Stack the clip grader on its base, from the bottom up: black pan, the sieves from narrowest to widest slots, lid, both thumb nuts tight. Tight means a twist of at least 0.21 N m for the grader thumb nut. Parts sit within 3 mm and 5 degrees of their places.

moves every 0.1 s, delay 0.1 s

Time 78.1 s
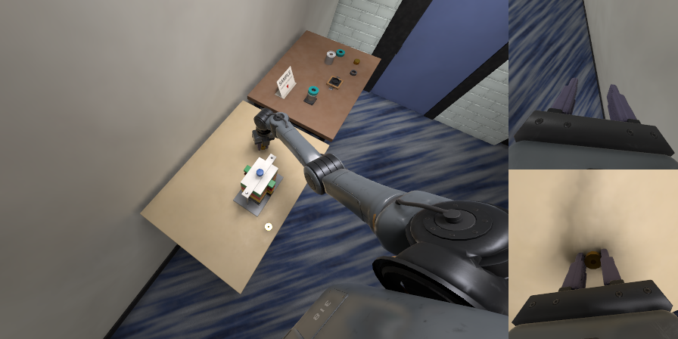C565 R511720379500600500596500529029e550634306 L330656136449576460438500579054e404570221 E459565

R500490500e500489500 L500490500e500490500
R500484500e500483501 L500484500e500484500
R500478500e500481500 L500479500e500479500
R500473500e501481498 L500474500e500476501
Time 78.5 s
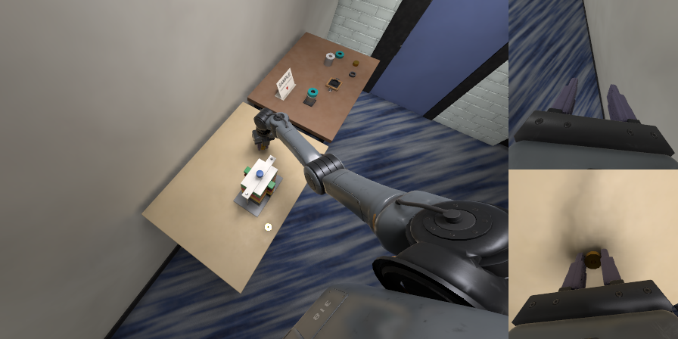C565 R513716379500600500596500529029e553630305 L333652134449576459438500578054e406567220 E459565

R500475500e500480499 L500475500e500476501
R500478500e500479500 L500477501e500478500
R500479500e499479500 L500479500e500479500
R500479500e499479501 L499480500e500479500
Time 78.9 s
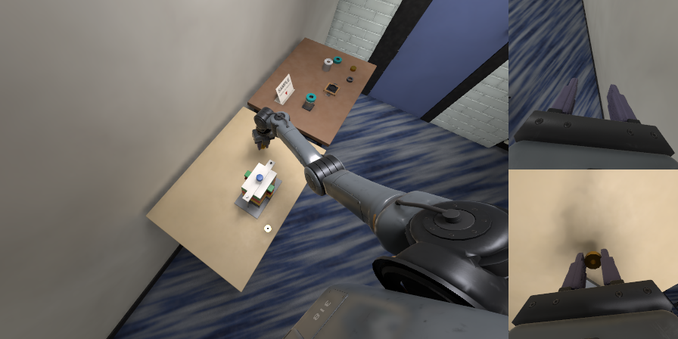C565 R508712380500600500596500529029e548628306 L327648136449576460438500578054e401563222 E459565

R500480500e500479501 L500481500e500480500
R500480500e500479501 L500481500e500480500
R500479500e499479500 L500480500e500480500
R500478500e499479500 L500478500e500478500
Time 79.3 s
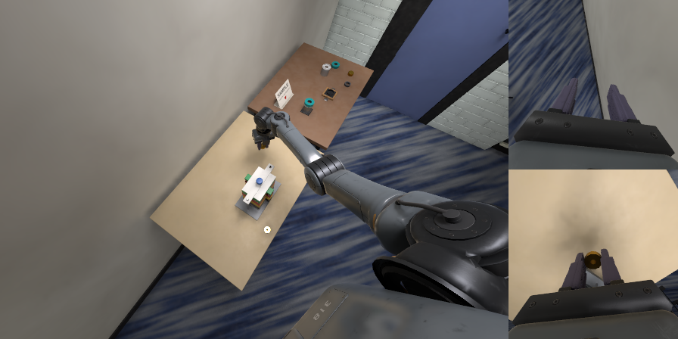C565 R511715380500600500596500529029e550631306 L330651136449576459438500578054e404566221 E459565

R500479500e500479500 L500478500e500478500
R501479500e500479500 L500479500e500479500
R500482500e499477501 L500482500e500481500
R500487500e498478503 L500487501e500485499
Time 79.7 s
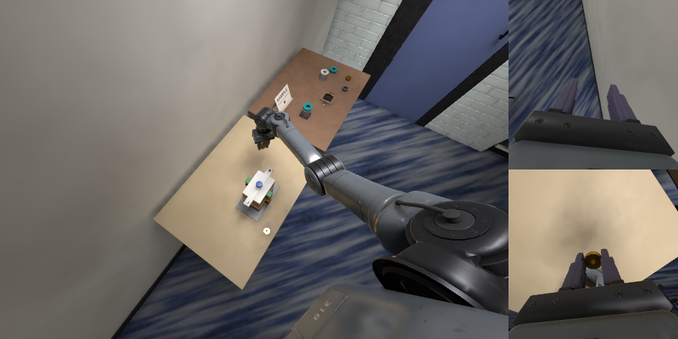C565 R511714379500600500596500529029e550630305 L329649136449576460438500578054e403565221 E459565

L500494500
hold
hold
hold
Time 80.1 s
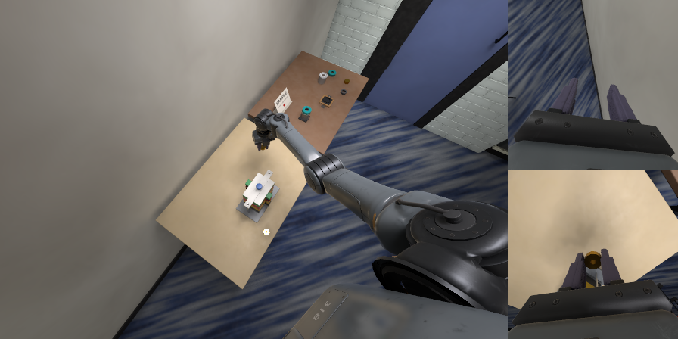C565 R509720383500600500596500529029e549633309 L328656139449576460438500578054e402570224 E459565

R499498501
hold
R500494496500499500500
R502486489
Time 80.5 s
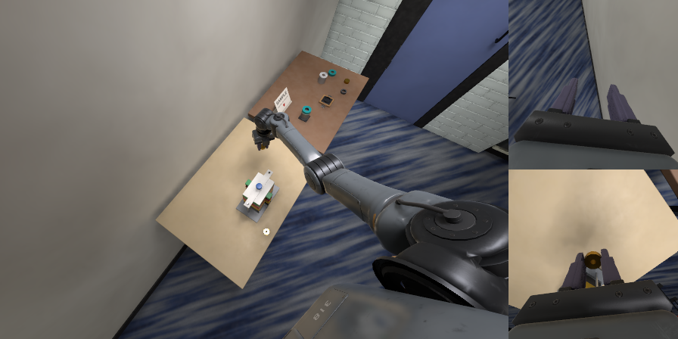C565 R509719383500600500596500529029e549633310 L328655139449576459438500578054e402570224 E459565

R504481479499498500500
R505478470499495500500
R507477464500494500500
R509478459500494500500
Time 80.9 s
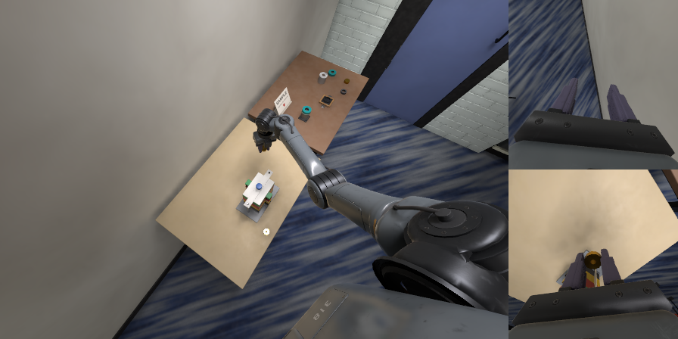C565 R510711375500600500594500533029e552642299 L328655139449576460438500578054e402570224 E459565

R511482457499493499500
R511487456499493499500
R510496458499494500500
R509506463499495500500e505509463
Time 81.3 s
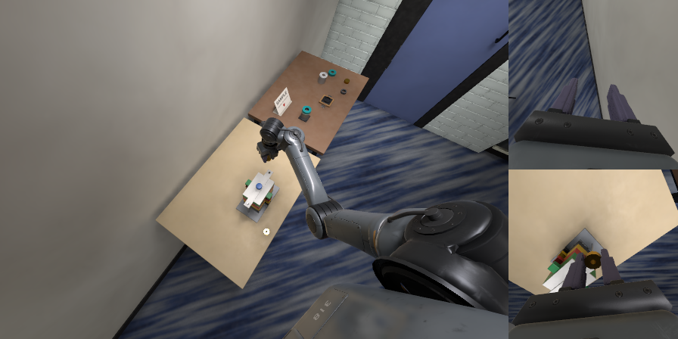C565 R515703356500600501590500543029e550650278 L328655139449576460438500578054e402570224 E459565

R507512474499496499500
R503513485499497500500
R501509494
hold
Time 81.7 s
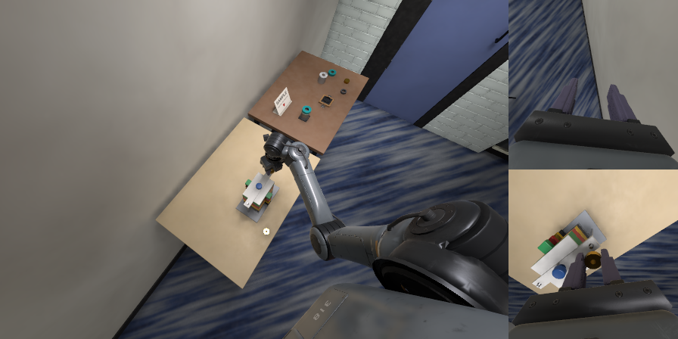C565 R518707344500600500588500548029e553653267 L328655139449576459438500578054e402570224 E459565

hold
hold
hold
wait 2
R498502503501500500500
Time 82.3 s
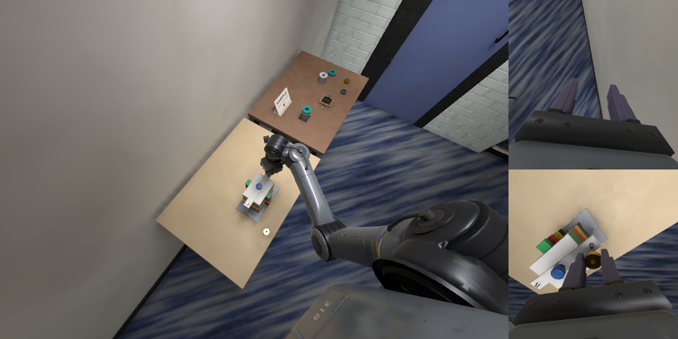C565 R518708344500600499588501548029e554653267 L328655139449576459438500578054e402570224 E459565

R496505506
R497505506
R497503505
R498503503
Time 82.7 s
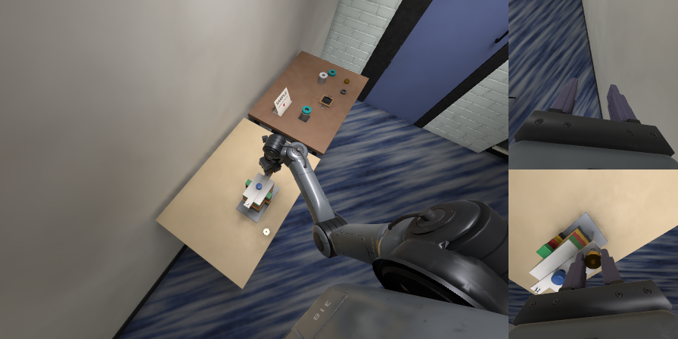C565 R517710346500600500588500548029e555653269 L328655139449576460438500578054e402570224 E459565

R499503501
hold
R500501499
hold
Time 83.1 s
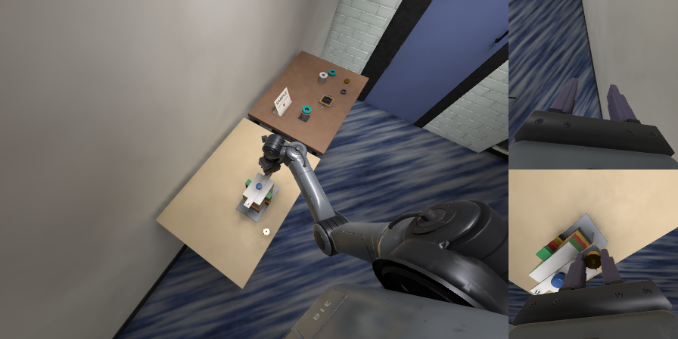C565 R516711346500600500588500548029e556653270 L328655139449576459438500578054e402570224 E459565

hold
hold
R500501501
hold
R500502500
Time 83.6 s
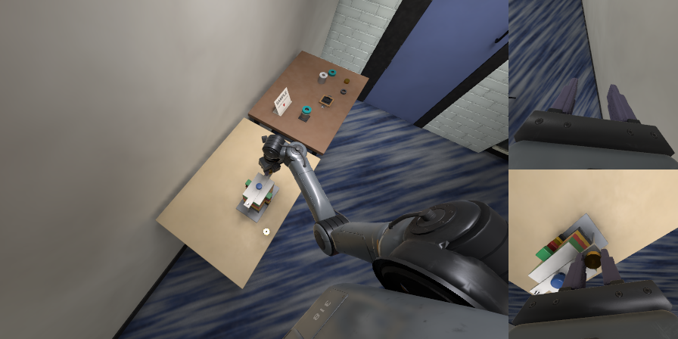C565 R516712346500600500588500548029e556653270 L328655139449576459438500578054e402570224 E459565

R499503500
R500503500500500499500
R500502500
R500502500
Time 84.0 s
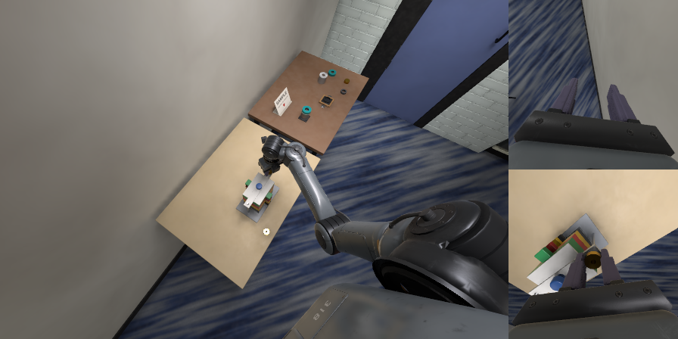C565 R516713347501600500588499548029e557653271 L328655139449576459438500578054e402570224 E459565

R500502500
hold
hold
hold
R500500501500523500500
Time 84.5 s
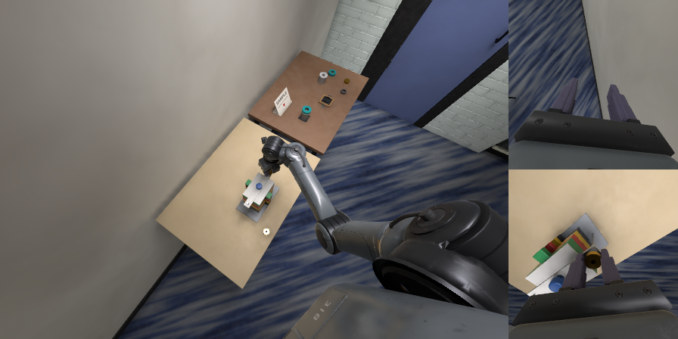C565 R516714346501600500588499548029e558653271 L328655139449576459438500578054e402570224 E459565

R500500501500546500500
R500500501501554500500
R500500501501555500500
R500500501500555500500
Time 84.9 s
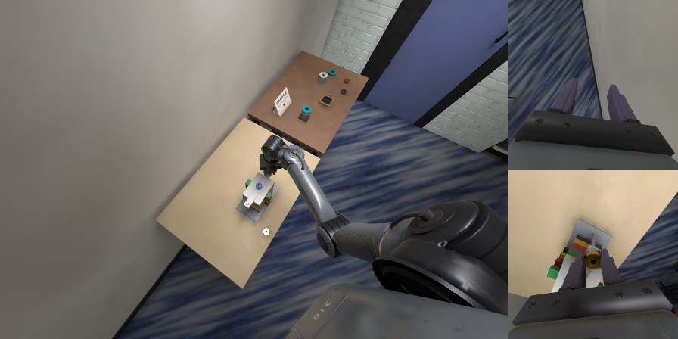C565 R516714346501600500600499495029e558653269 L328655139449576459438500578054e402570224 E459565

R500500501500554500500
R500500501500554500500
R500500501500554499500
R500500501500554499500
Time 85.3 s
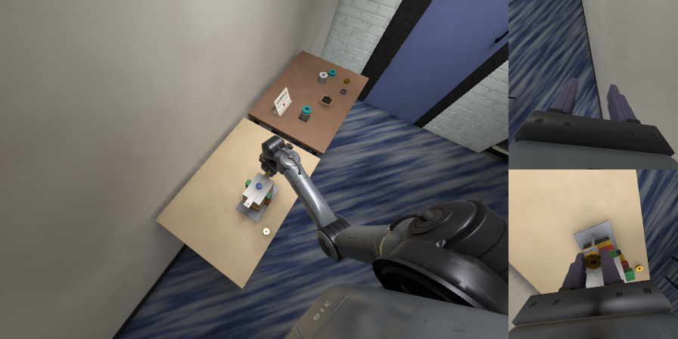C565 R516714346501600500563499422029e559654267 L328655139449576459438500578054e402570224 E459565

R500500501500555500500
R499500501500555500500
R499500501500554500500
R499500501500554500500
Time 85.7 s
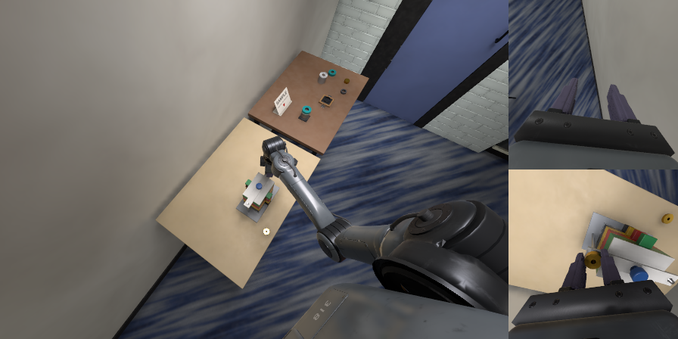C565 R516714346501600499494499400029e559654267 L328655139449576459438500578054e402570224 E459565

R500500501500554500500
R500500501500554500500
R499500501500554500500e492498509
R499500501500555500500
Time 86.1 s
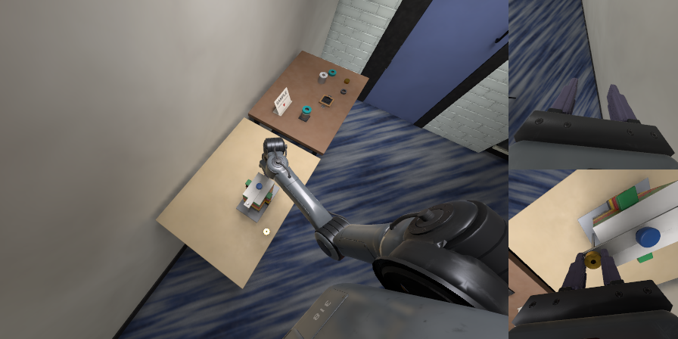C565 R516714346500600499422499438029e557653269 L328655139449576459438500578054e402570224 E459565

R499500501500555500500
R500500501500554500500
R500500501500554500500
R500500501500554500500
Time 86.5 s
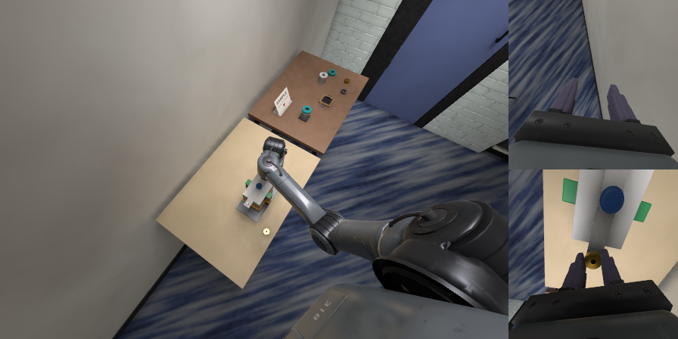C565 R516714346499600499404499527029e553652272 L328655139449576459438500578054e402570224 E459565

R500500501500554500500e493498503
R500500501500555500500e499499500
R500500501500555500500e500499500
R500500501500554500500e500499500
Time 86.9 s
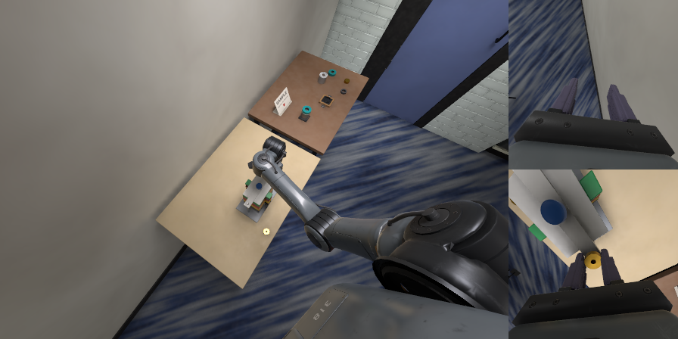C565 R516714346499600500456500590029e550651274 L328655139449576459438500578054e402570224 E459565

R500500501500554500500e500500501
R500500501500554500500e501500501
R500500501500555500500e502499500
R500500501500555500500e501499501
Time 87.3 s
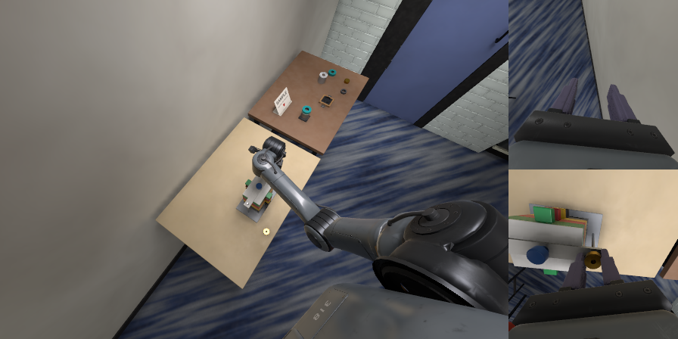C565 R516714346499600501527500596029e550651274 L328655139449576459438500578054e402570224 E459565

R500500501500552500500e501499502
R500500501500540500500e502500501
R500500500500526500511
R500500500500513500500
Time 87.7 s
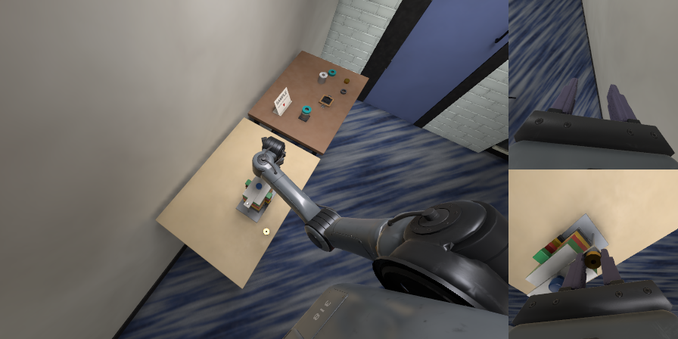C565 R516714346500600501590500543029e550651274 L328655139449576459438500578054e402570224 E459565

hold
hold
R500500500
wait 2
R500500500500475500500
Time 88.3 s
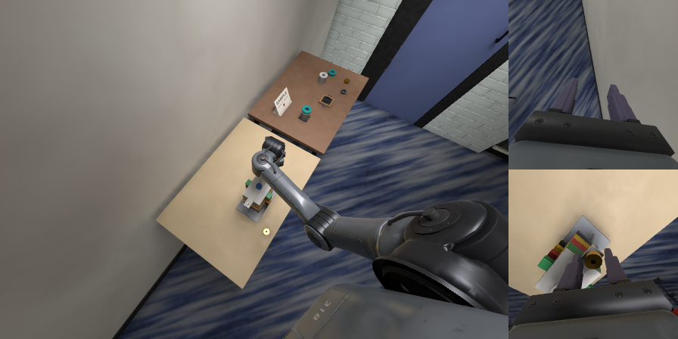C565 R516714346500600501595500532040e550651274 L328655139449576459438500578054e402570224 E459565

R500500500500451500500
R501500500500443500500
R500500500500442500500
R499500500500443500500
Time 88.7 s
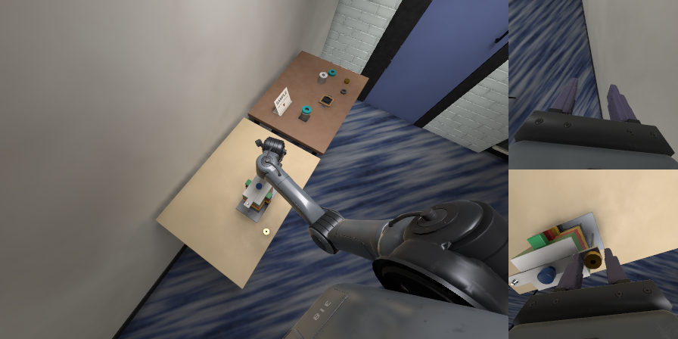C565 R516714347500600501560499580040e554652272 L328655139449576459438500578054e402570224 E459565

R500500499500443501500
R500499500500443501500
R500500500500443500500
R500500500500443500500
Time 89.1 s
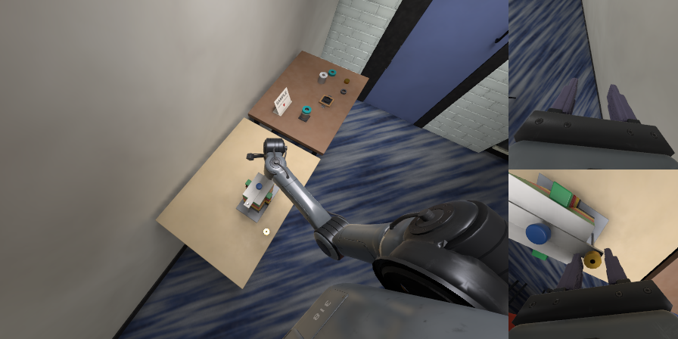C565 R516714346500600500476500597040e557653268 L328655139449576460438500578054e402570224 E459565

R500500500499443501500
R500500500499443501500
R500500500500443501500
R500500499500442500500
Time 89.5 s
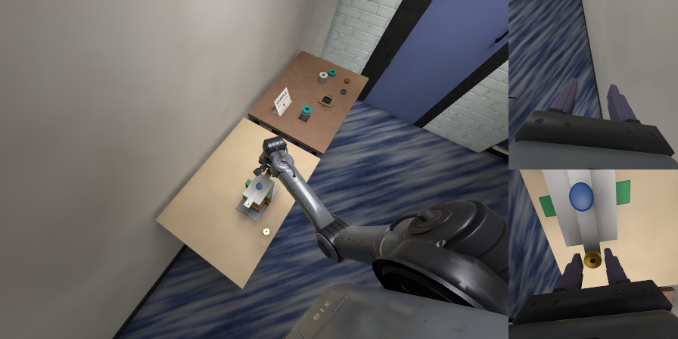C565 R516714346499600499410500543040e558654267 L328655139449576460438500578054e402570224 E459565

R500500500500442500500
R500500501500443500500
R500500500500443501500
R500500500500443501500
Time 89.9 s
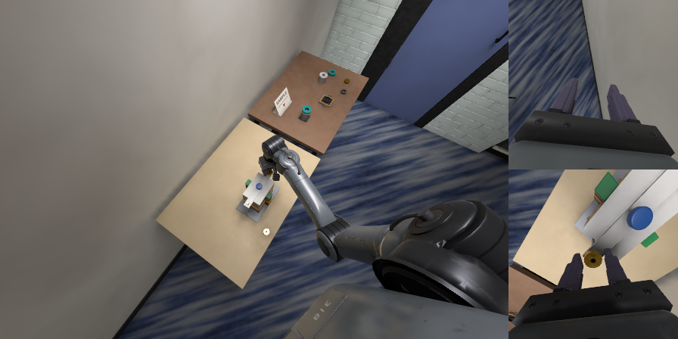C565 R516714346500600499410500457040e558654267 L328655139449576460438500578054e402570224 E459565

R500500500500443500500
R500499500500443500500e497497513
R500499500500443500500
R500500501499443500500
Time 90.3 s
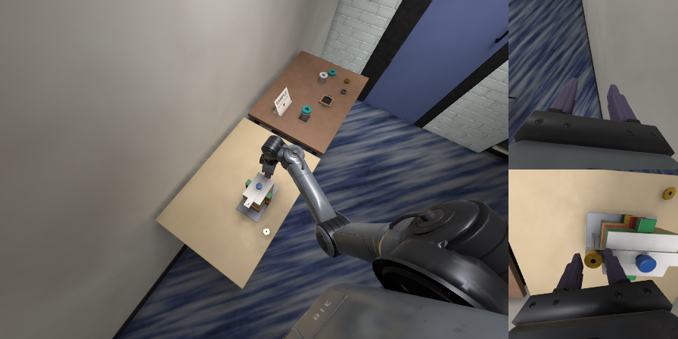C565 R516714346501600499476500403040e557653271 L328655139449576459438500578054e402570224 E459565

R500501500499443500500
R500500500500443500500
R501500500500443500500e501498509
R500500500499443500500e499499503
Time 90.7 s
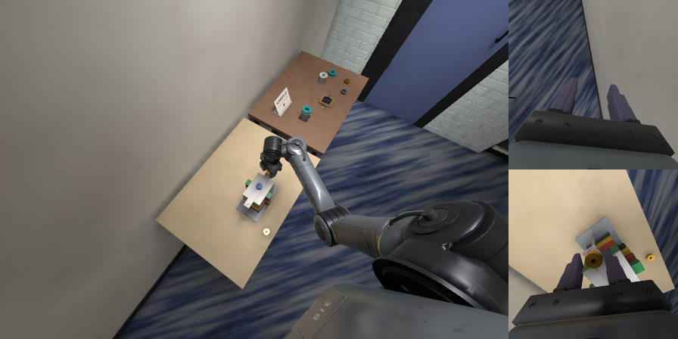C565 R516714346501600500560499420040e557651277 L328655139449576459438500578054e402570224 E459565

R499500500499443500500e500500501
R499500500500442500500e501500500
R501500500500442500500e502501500
R501500500500442501500e501500499
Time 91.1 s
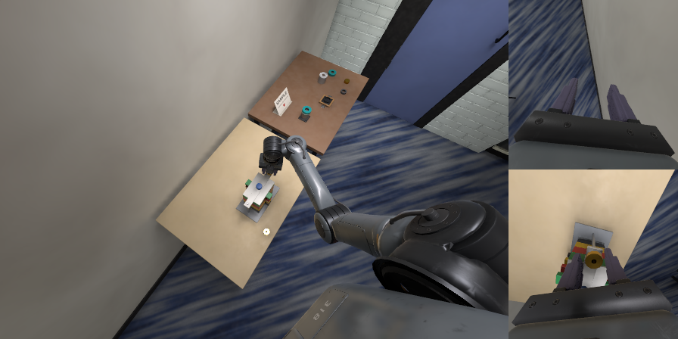C565 R516714346501600500599499485040e557651278 L328655139449576459438500578054e402570224 E459565

R500500501500445501500e501500500
R499500500500459500500e500500500
R500500500500474500460
R500500500500487500500
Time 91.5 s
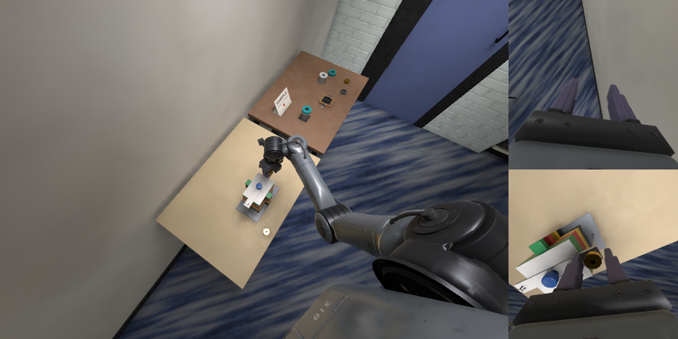C565 R516714346500600501574499568040e557651278 L328655139449576459438500578054e402570224 E459565

hold
hold
hold
hold
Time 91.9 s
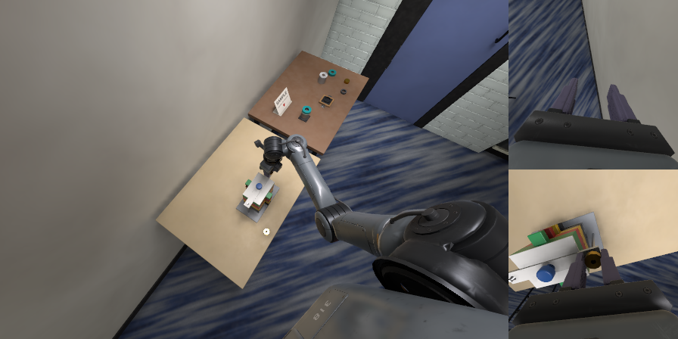C565 R516714346500600501565499576027e558651279 L328655139449576459438500578054e402570224 E459565

hold
hold
R500500500500525500500
R500500500500549500500
R500500500500557500500
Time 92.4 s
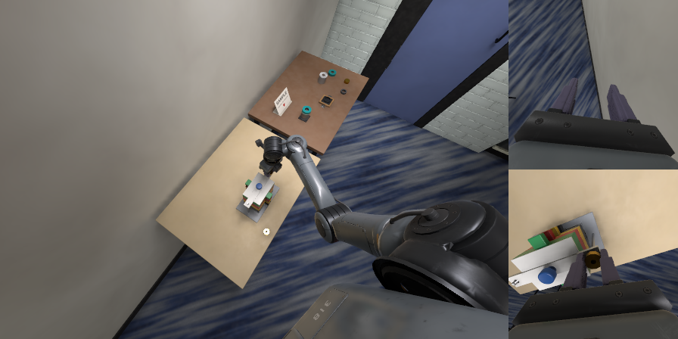C565 R516714346500600501576499564027e557651278 L328655139449576460438500578054e402570224 E459565

R500500500500558500500
R500500500500558500500
R500500500500558500500
R500500500500558500500
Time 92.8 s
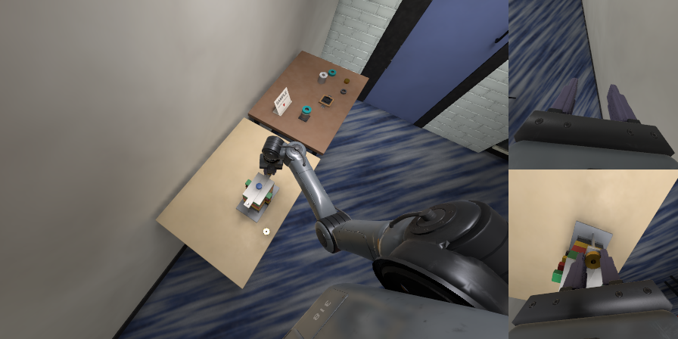C565 R516714346501600500600499493027e558653272 L328655139449576459438500578054e402570224 E459565

R500500500500558500500
R499500500500557500500
R499500500500557500500
R499500500500557500500
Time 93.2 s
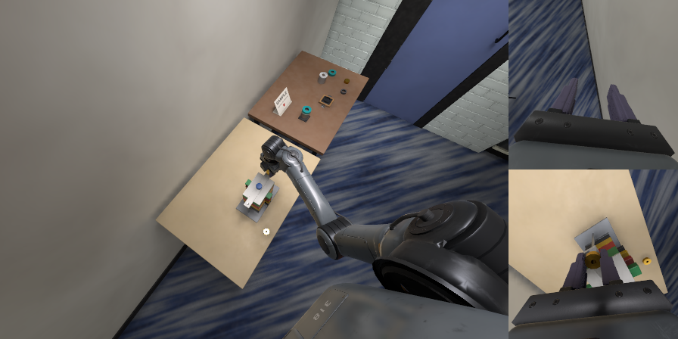C565 R516714346501600500548499412027e558653268 L328655139449576459438500578054e402570224 E459565

R499500500500557500500
R499500501500557500500
R499500501500557500500
R499500501500558500500
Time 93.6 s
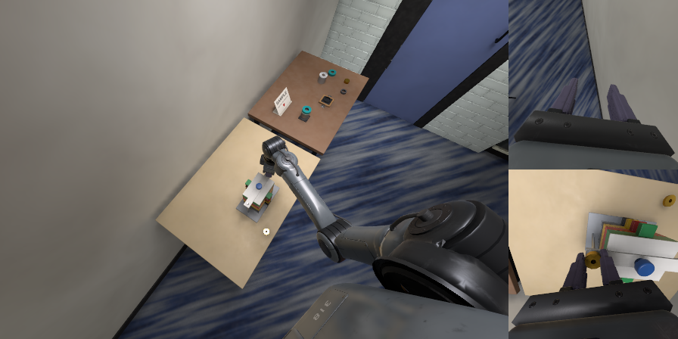C565 R516714346500600499463499407027e559654267 L328655139449576459438500578054e402570224 E459565

R499500501500557500500
R499500501500557500500
R499500501500557500500
R499500502500557500500e491497510
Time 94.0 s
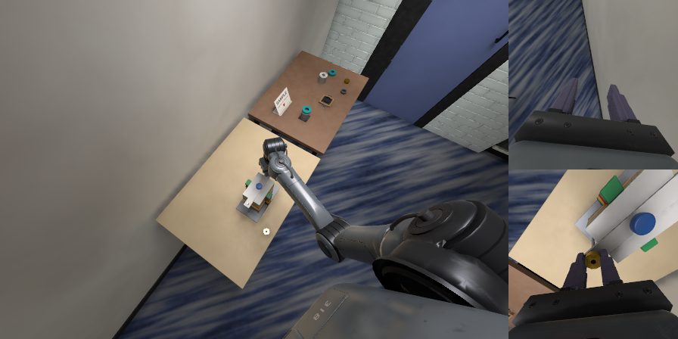C565 R516714346500600499404499471027e558654267 L328655139449576459438500578054e402570224 E459565

R499500502500557500500
R500500502500557500500
R500500502500558500500
R500500502500558500500
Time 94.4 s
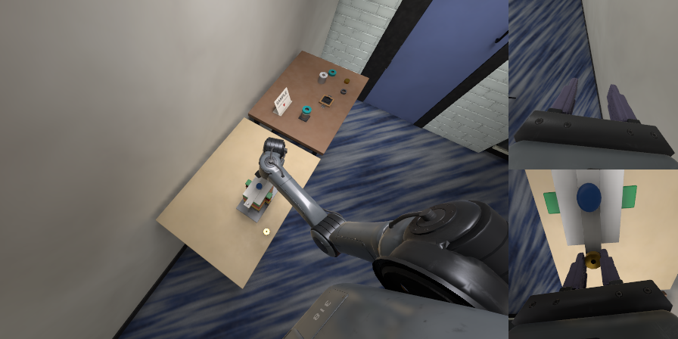C565 R516714346499600500416500555027e554653271 L328655139449576459438500578054e402570224 E459565

R500500502500557500500e489497507
R500500501500557500500e494498504
R500500501500557500500e498499501
R501500501500558500500e500499501
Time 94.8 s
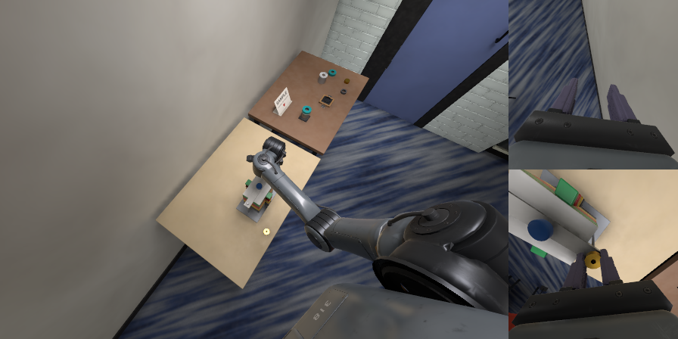C565 R516714346499600500490500599027e550651274 L328655139449576459438500578054e402570224 E459565

R501500501500558500500e501500501
R501500501500557500500e502500501
R501500500500555500500e501500501
R501500500500542500500e501500501
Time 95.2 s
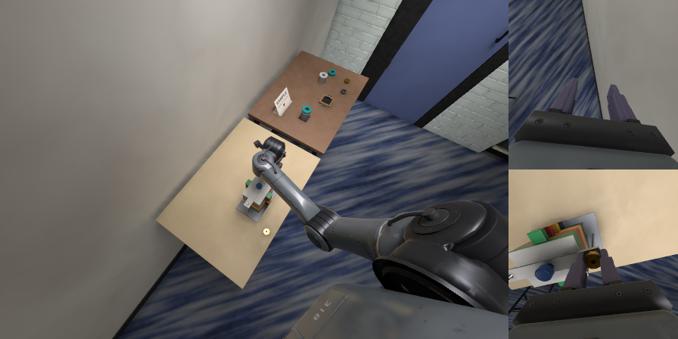C565 R516714346500600501570500571027e550651274 L328655139449576459438500578054e402570224 E459565

R500500500500526500513
R500500500500513500500
hold
hold
